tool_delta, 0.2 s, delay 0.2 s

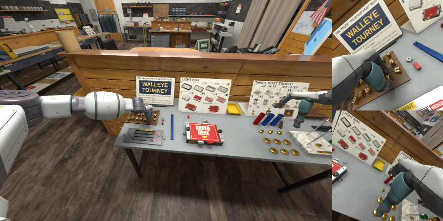R 625 397 413, 0 100 0, 12 0 99, 119, tips 21 -14 152, 30 130 154, 6 130 155. L -136 646 623, 0 100 0, -14 0 -99, 15, tips 21 -34 153, 23 -82 155, 9 -55 93. Base. Head 7 42. Camera 689, 0 67 74, 100 0 0

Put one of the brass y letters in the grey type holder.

R500500500t500500500i500500500m500500500 L500500508500500500499t500500500i500500500m499500500 B500500500
